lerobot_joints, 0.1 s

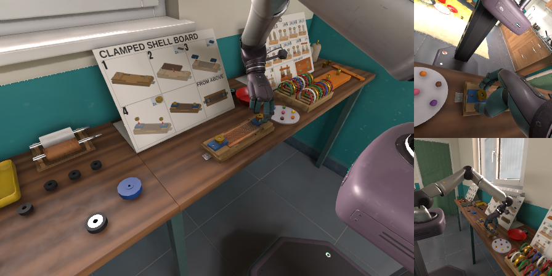R joints -17 66 -47 82 43 91 165, 470 -72 54, 0 0 -100, -90 43 0, 37, tips 15 21 124, 24 73 125, 6 74 125, -10 41 62, -22 39 56. Torso joints 640. Base. Camera 125 452 446, 59 -50 -64, -63 -77 2
{"j1.pos": -16.9, "j2.pos": 65.9, "j3.pos": -46.8, "j4.pos": 81.6, "j5.pos": 42.7, "j6.pos": 91.2, "j7.pos": 165.0, "grip.pos": 39, "thumb_x.pos": 14.6, "thumb_y.pos": 20.6, "thumb_z.pos": 124.1, "index_x.pos": 23.6, "index_y.pos": 72.5, "index_z.pos": 124.9, "middle_x.pos": 6.3, "middle_y.pos": 73.5, "middle_z.pos": 124.9, "ring_x.pos": -9.6, "ring_y.pos": 40.8, "ring_z.pos": 62.4, "little_x.pos": -21.8, "little_y.pos": 39.3, "little_z.pos": 56.3, "t1.pos": 640.0, "forward.pos": 0.0, "left.pos": 0.0, "turn_left.pos": 0.0}

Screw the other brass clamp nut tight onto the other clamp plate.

{"j1.pos": -23.4, "j2.pos": 65.2, "j3.pos": -46.2, "j4.pos": 83.1, "j5.pos": 30.0, "j6.pos": 84.9, "j7.pos": 147.4, "grip.pos": 38, "thumb_x.pos": 14.7, "thumb_y.pos": 20.9, "thumb_z.pos": 124.2, "index_x.pos": 23.6, "index_y.pos": 73.4, "index_z.pos": 124.9, "middle_x.pos": 6.3, "middle_y.pos": 73.4, "middle_z.pos": 124.9, "ring_x.pos": -9.6, "ring_y.pos": 41.1, "ring_z.pos": 64.1, "little_x.pos": -21.7, "little_y.pos": 39.3, "little_z.pos": 58.1, "t1.pos": 640.0, "forward.pos": -0.1, "left.pos": -0.1, "turn_left.pos": 0.0}
